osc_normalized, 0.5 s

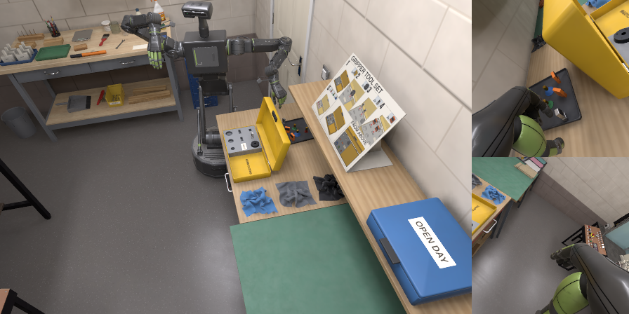R 404 -212 506, 0 0 -100, 100 0 0, 96, tips 15 -12 123, 21 106 124, 4 106 125, -13 107 122, -28 104 102. L 374 462 136, 0 0 -100, -87 -50 0, 23, tips 15 -20 125, 15 -73 126, 6 -43 74, -10 -40 66, -21 -39 59. Base. Camera 2005 267 1397, -68 -4 -73, 0 100 -6

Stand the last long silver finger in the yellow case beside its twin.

[0.007, 0.002, -0.002, 0.000, 0.000, 0.000, -1.00, 0.000, 0.000, 0.000, 0.000, 0.000, 0.000, 0.000, 0.000, 0.000, 0.000, 0.000, 0.000, 0.000, 0.000, 0.000, 0.270, 0.245, -0.213, -0.001, 0.002, -0.111, 0.52, 0.000, 0.000, 0.000, 0.000, 0.000, 0.000, 0.000, 0.000, 0.000, 0.000, 0.000, 0.000, 0.000, 0.000, 0.000, 0.000, 0.000, 0.000]
